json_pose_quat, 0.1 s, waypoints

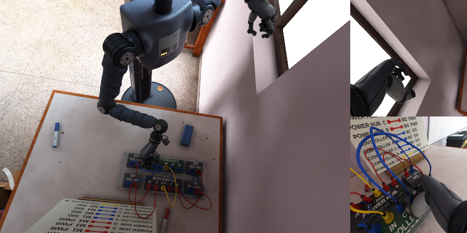R 499 -361 54, 69 -16 -71, -22 -98 0, 3, tips 20 35 106, 18 59 107, 7 46 63, -10 44 56, -22 42 50. L 385 213 537, 50 0 -87, -87 0 -50, 12, tips 17 -28 106, 17 -66 108, 6 -43 74, -10 -40 66, -21 -39 60. Base. Camera 552 -450 1044, -19 34 -92, 62 77 16
{"right": {"position": [0.499, -0.361, 0.054], "rotation": [0.044, 0.918, -0.100, 0.380], "gripper": 0.003, "thumb": [0.020, 0.035, 0.106], "index": [0.018, 0.059, 0.107], "middle": [0.007, 0.046, 0.063], "ring": [-0.010, 0.044, 0.056], "little": [-0.022, 0.042, 0.050]}, "left": {"position": [0.385, 0.213, 0.537], "rotation": [0.182, -0.683, 0.683, -0.183], "gripper": 0.012, "thumb": [0.017, -0.028, 0.106], "index": [0.017, -0.066, 0.108], "middle": [0.006, -0.043, 0.074], "ring": [-0.010, -0.040, 0.066], "little": [-0.021, -0.039, 0.060]}, "base": [0.000, 0.000, 0.000]}

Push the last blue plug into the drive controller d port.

{"right": {"position": [0.499, -0.359, 0.047], "rotation": [0.037, 0.920, -0.098, 0.379], "gripper": 0.000, "thumb": [0.021, 0.054, 0.094], "index": [0.022, 0.042, 0.097], "middle": [0.007, 0.045, 0.062], "ring": [-0.010, 0.044, 0.055], "little": [-0.021, 0.041, 0.051]}, "left": {"position": [0.386, 0.212, 0.537], "ring": [-0.010, -0.040, 0.067]}}
